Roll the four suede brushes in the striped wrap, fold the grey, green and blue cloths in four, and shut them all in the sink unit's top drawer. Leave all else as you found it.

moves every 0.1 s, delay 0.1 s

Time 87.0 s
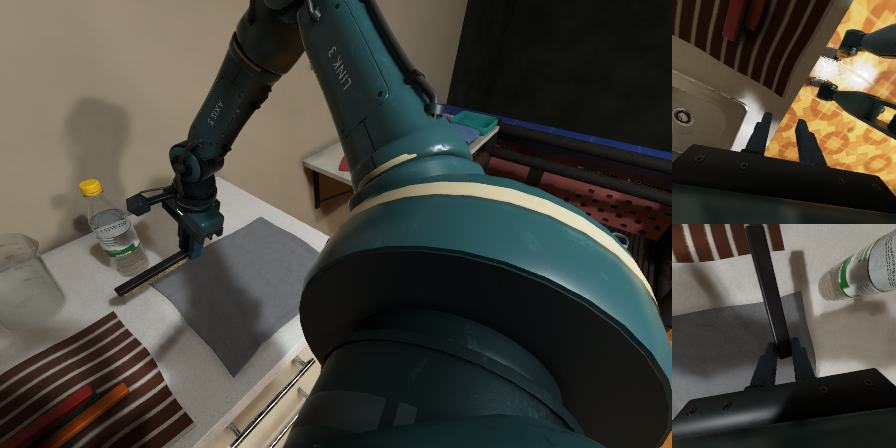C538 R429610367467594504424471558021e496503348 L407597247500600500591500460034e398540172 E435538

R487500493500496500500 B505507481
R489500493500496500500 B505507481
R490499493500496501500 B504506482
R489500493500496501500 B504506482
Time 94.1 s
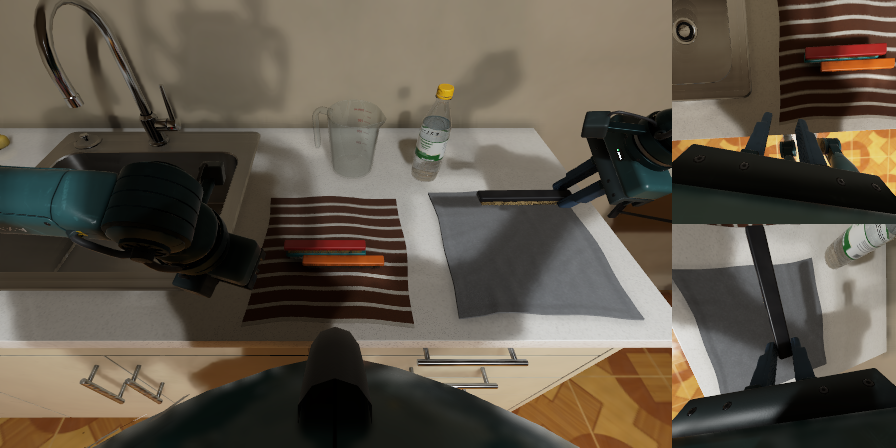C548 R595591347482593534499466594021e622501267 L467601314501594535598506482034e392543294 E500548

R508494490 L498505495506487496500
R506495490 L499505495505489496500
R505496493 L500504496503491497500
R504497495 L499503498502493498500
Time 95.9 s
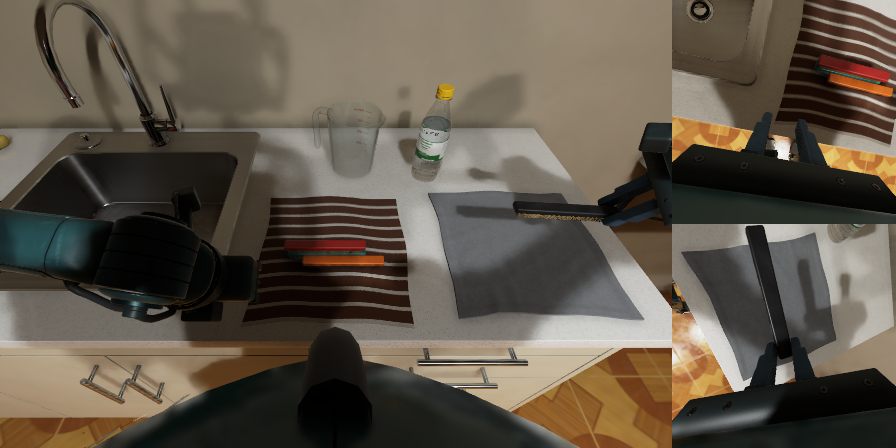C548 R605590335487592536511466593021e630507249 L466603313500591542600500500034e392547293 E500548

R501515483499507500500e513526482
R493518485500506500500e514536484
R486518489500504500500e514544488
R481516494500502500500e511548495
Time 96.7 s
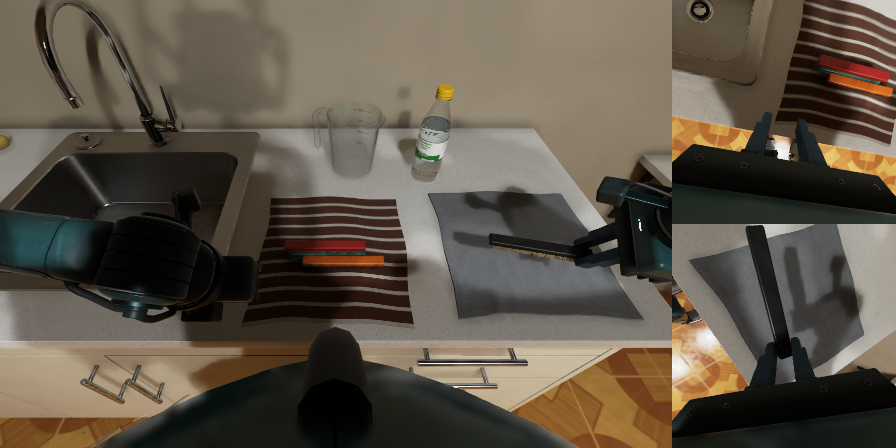C548 R593603327491593537520466592021e638542245 L466603313500591542600500500034e392548293 E500548

R464503507500496500500e495531525 L500500500
R462499508500495501500e492525529
R461497509500494501500e490523531
R462494509500494500500e488518533
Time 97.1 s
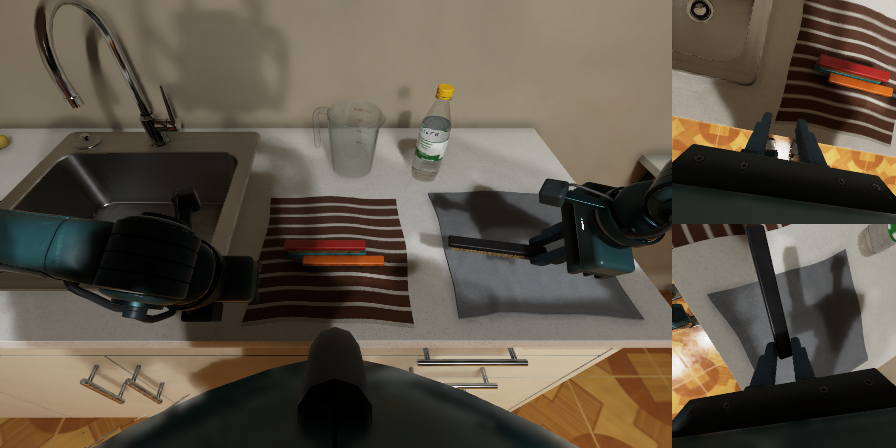C548 R577604330488593536514466593021e635554257 L466603313500591542600500500034e392548293 E500548

R463491509500495500500e487512534
R466489509500495501500e487506532
R470488508500495501500e488502528
R473488506500495500500e488499526
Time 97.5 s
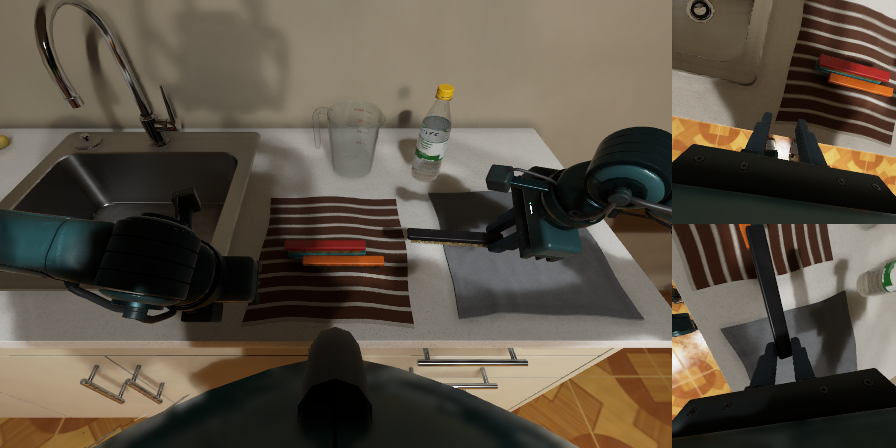C548 R561600334485593535506466594021e629557272 L466603313500591542600500500034e392547293 E500548

R477489505500496500500e488497523
R481490504500497501500e490496518
R486491503500498501500e493495513
R490493502500499500500
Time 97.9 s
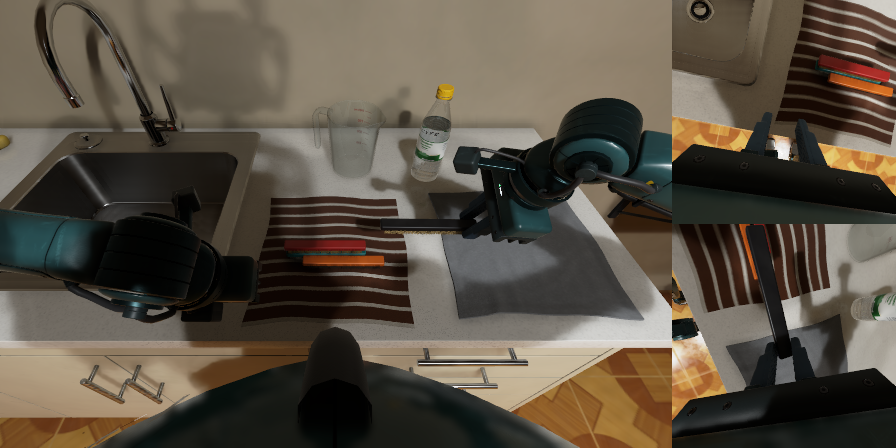C548 R552595336483593534501466594021e625556280 L466603313500591542600500500034e392548293 E500548

R494496502500499500500
R497499501
hold
hold
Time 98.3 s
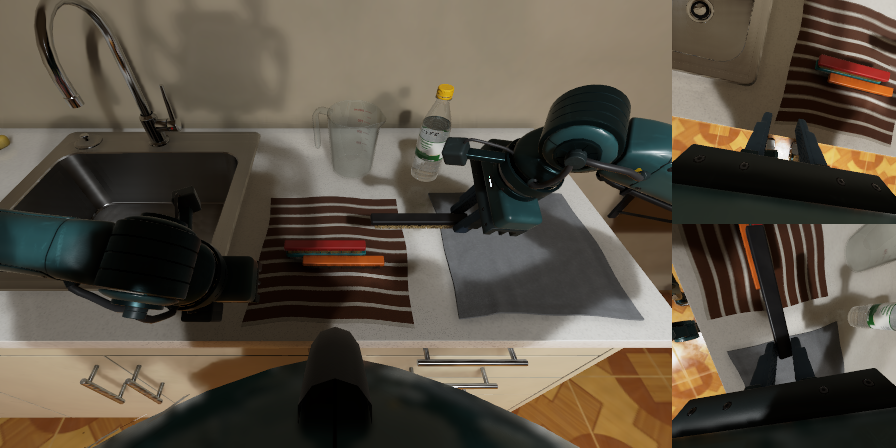C548 R549593337482593533500466594021e623556282 L466603313500591542600500500034e392548293 E500548

R492505500
R483511500
R476517500
R472519501
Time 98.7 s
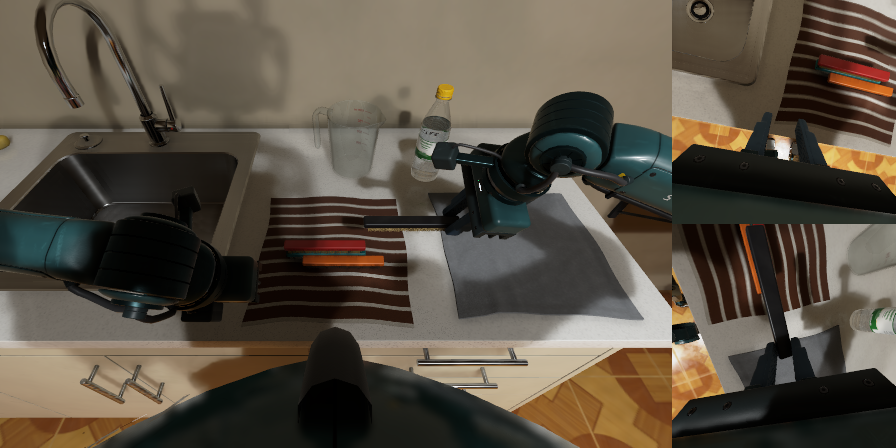C548 R544597337482593533500466594021e619559286 L466603313500591542600500500034e392548293 E500548

R472519501
R473519500
R477517500
R481515501
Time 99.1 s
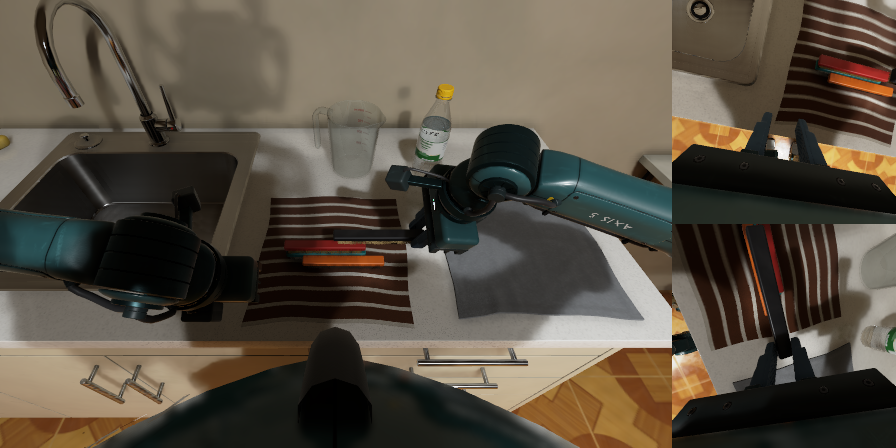C548 R532605337482593533500466594021e611565293 L466603313500591542600500500034e392548293 E500548

R484514501
R486513500
R488511500
R489510501
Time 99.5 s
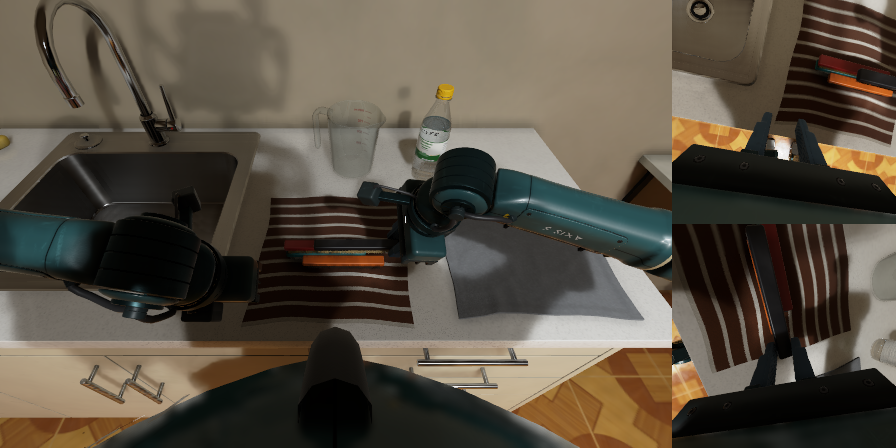C548 R525612337482593533500466594021e606569295 L466603313500591542600500500034e392548293 E500548

R492508501
R494507500
R496504500
hold
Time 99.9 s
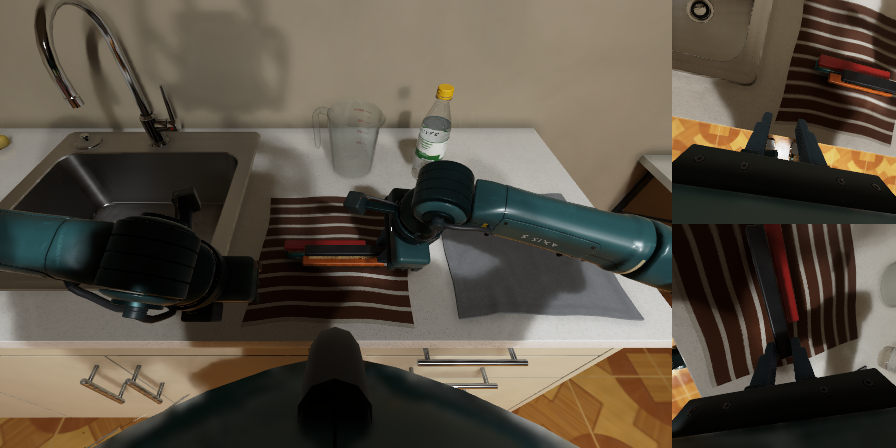C548 R522615338482593534500466594021e603571296 L466603313500591542600500500034e392548293 E500548

hold
hold
R500502501
R499504503
R499506504
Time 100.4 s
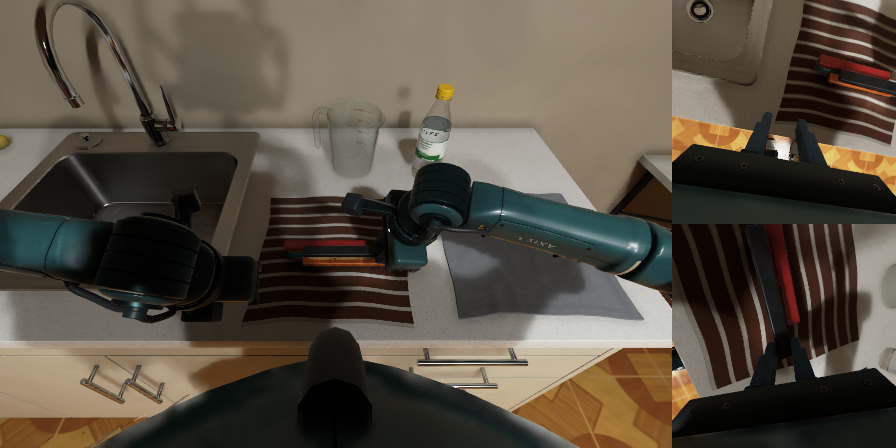C548 R522616338482592534500466594021e603571296 L466603313500591542600500500034e392548293 E500548

R499506503
R499506502
R500505501
R500504501
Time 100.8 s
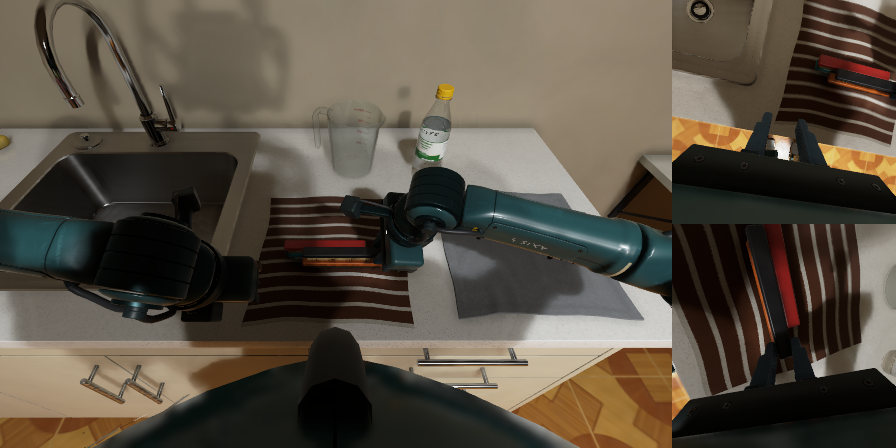C548 R521618339482593533500466594021e602572296 L466603313500591542600500500034e392548293 E500548

R500503501
hold
hold
R500500500
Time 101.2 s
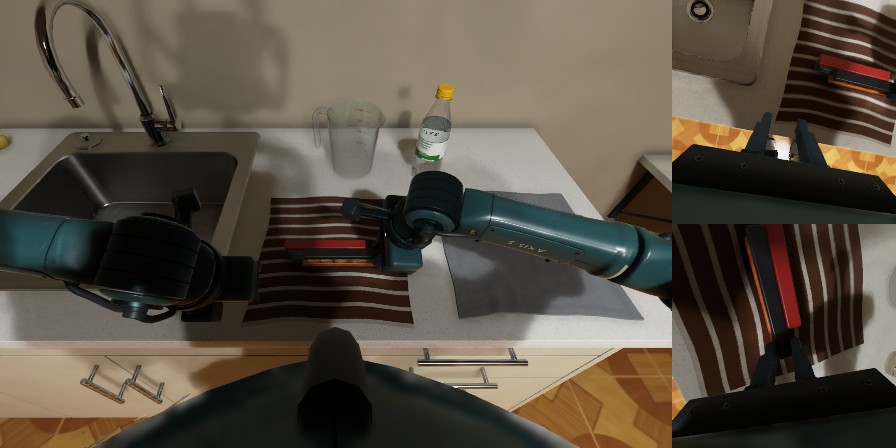C548 R521619339482592534500466594021e602573296 L466603313500591542600500500034e392548293 E500548

hold
R500500500500500500511
hold
hold
hold
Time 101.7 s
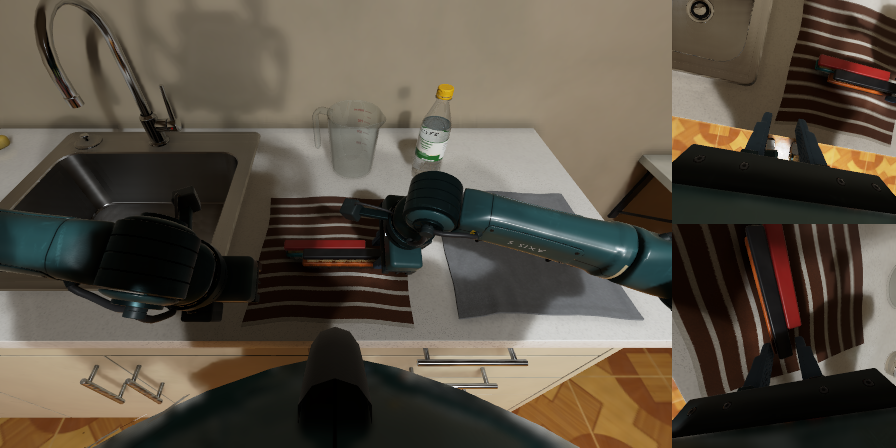C548 R521619339482592534500466594032e602573296 L466603313500591542600500500034e392548293 E500548

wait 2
R502496499
R504491498 L500501500
R506488498
R506487498 L501502501
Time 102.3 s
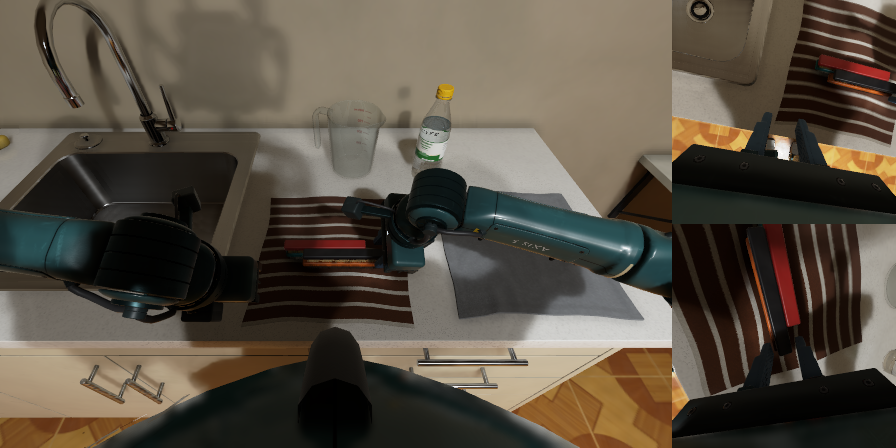C548 R522617339482592534500466594032e604571296 L466604313500591542600500500034e392548293 E500548

R506488496 L501502501
R506490496 L501502501
R505493496500502500500 L501502501
R505495495499504500500 L501503501
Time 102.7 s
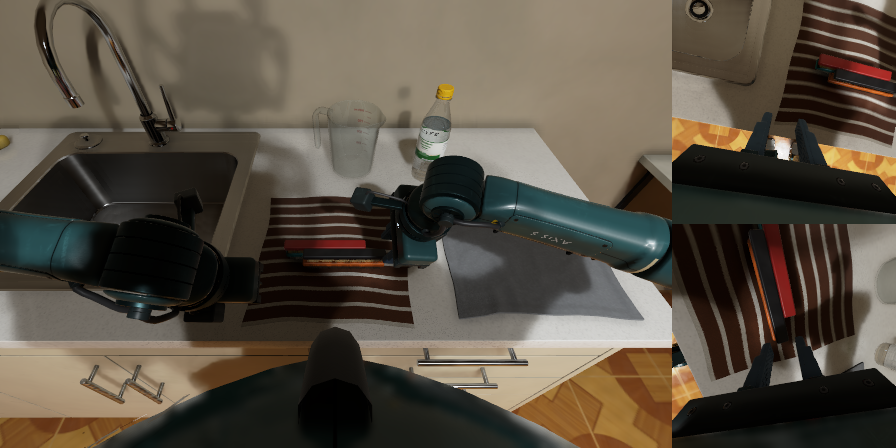C548 R525612337482592534501466594032e606569295 L467605313500591542600500500034e392548294 E500548

R505496494499507501500 L502503500
R505496494499509502500 L502503500
R506497493499512503500 L502503500
R505497492499514504500 L502504501
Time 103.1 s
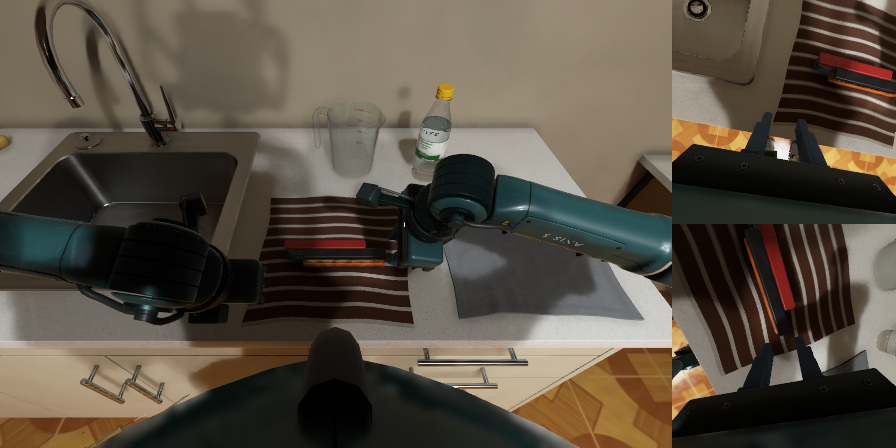C548 R528610334485592535515467593032e608569293 L467606313500591542600500500034e393549294 E500548

R505498492498516504500 L502504501
R505498492498517504500 L502504500
R504498492498518504500 L502503500
R504499491498518504500 L502503501
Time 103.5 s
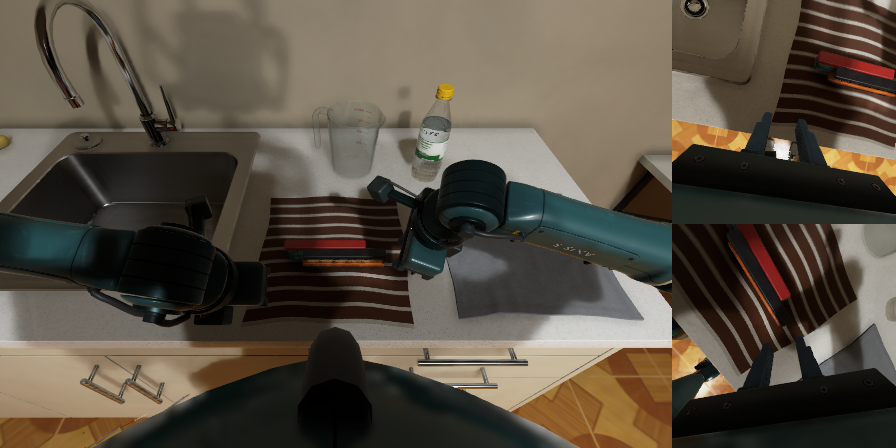C548 R530609331488593536540472587032e608571292 L468608313500591542600500500034e394550295 E500548

R504499491499517504500 L502504501
R504499492499517504500e501502498 L502505500
R502500492499516504500 L502504500
R501501492500515504500 L502504500
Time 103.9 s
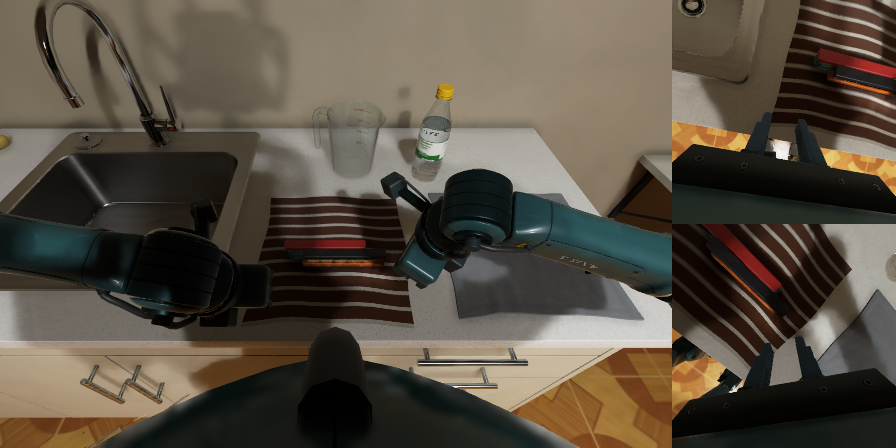C548 R531608327491592537563476574032e608573291 L469610314500591542600500500034e395552296 E500548

R500502492500515505500 L503505500
R500503492500516505500 L503505500
R499505491500517505500 L503505501
R498506491500517505500 L502506501
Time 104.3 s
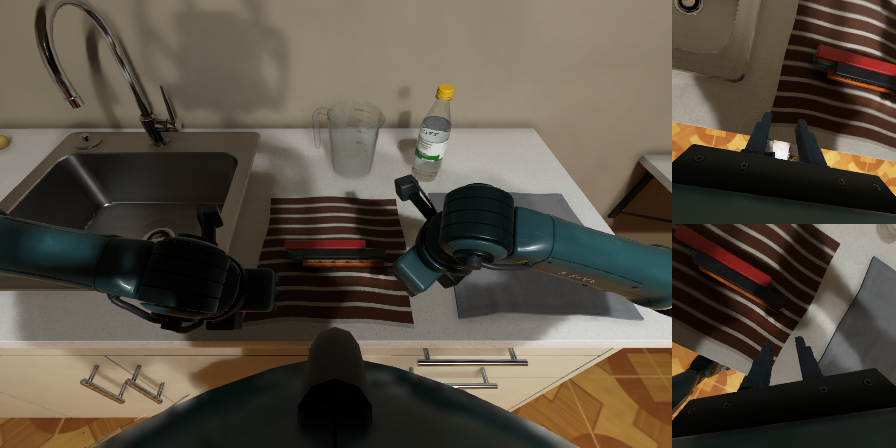C548 R531610323494592539581482556032e607577289 L470612314500591542600500500034e397553297 E500548

R497507491500516505500 L502506500
R497507491500516506500 L503506500e504501503
R497508491500517506500e496507498 L503506500
R498508491500516505500e497501502 L503505500
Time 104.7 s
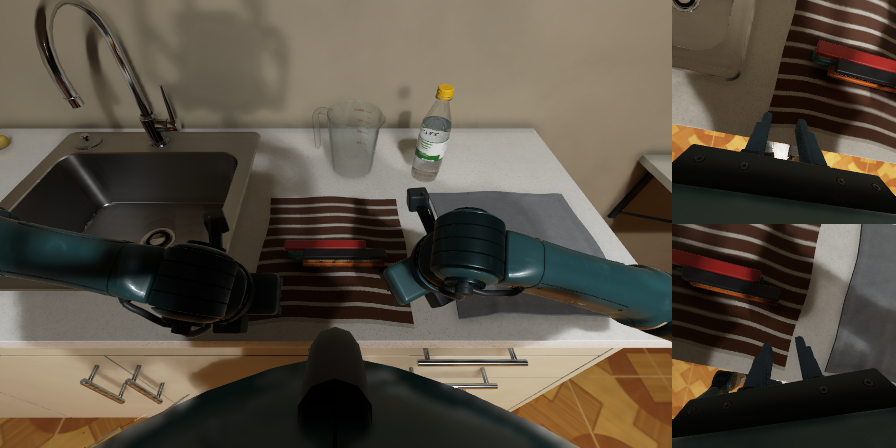C548 R530612320495591540593489536032e605582288 L471614314500591542600500500034e398554298 E500548

R497507492501515505500e498498504 L502505500
R497507493501514505500e497498504 L502505500
R497507493500513504500e497497505 L502505500
R498506494500511503500e497496505 L502504500
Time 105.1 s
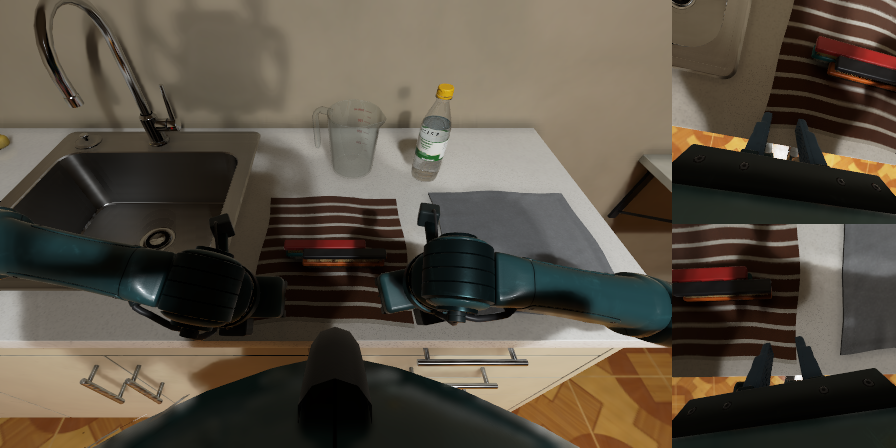C548 R529616316498591542599496513032e604581289 L472616314500591542600500500034e399556298 E500548

R498504495500509503500e498497504 L501503500
R498503496500507503500e499499502 L501502500
R499502498e499500501
hold
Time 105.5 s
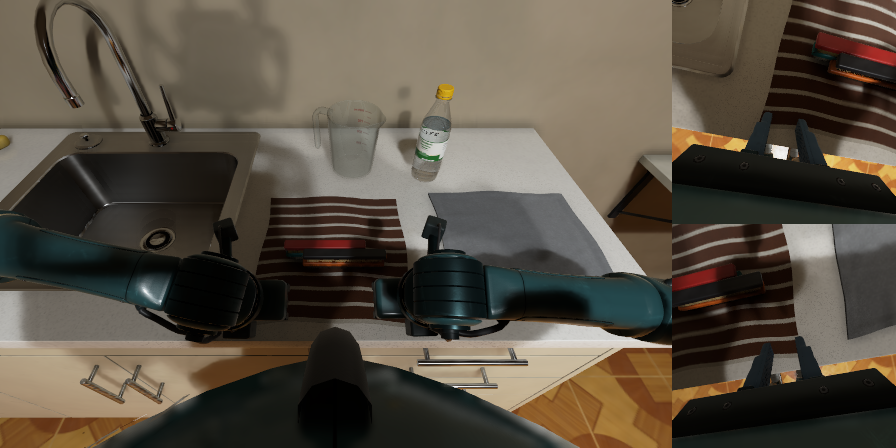C548 R528618314500591542600500501032e603580290 L473618314500591542600500500034e400556298 E500548

hold
hold
R500503499e500498501 L500503500
R499505499e500497502 L499505501
R499507499e499499501 L498507501
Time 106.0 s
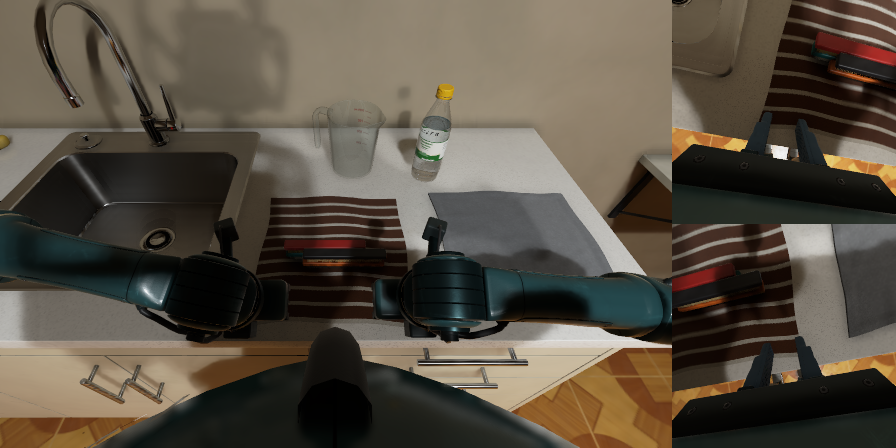C548 R528618314500591542600500501032e603579291 L473618314500591542600500500034e400557298 E500548

R498508498e499502499 L498508501
R498509497 L498509501
R499508498 L498509501
R499507498 L499507501
